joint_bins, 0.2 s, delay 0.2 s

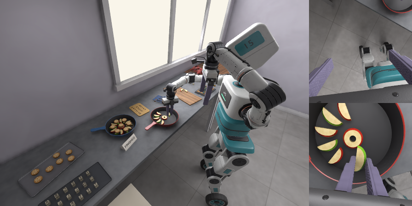R joints 83 20 -82 81 -97 95 124, 511 -80 943, -1 0 -100, -90 -44 1, 22. L joints 154 34 -108 94 143 -107 60, 326 164 1294, 0 0 -100, 0 -100 0, 128. Torso joints 389. Base. Camera 514 879 1718, 11 -82 -57, -99 -13 0

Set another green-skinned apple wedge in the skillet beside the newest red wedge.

122 123 124 122 122 120 129 40 128 128 128 128 128 128 128 255 128 128 128 128
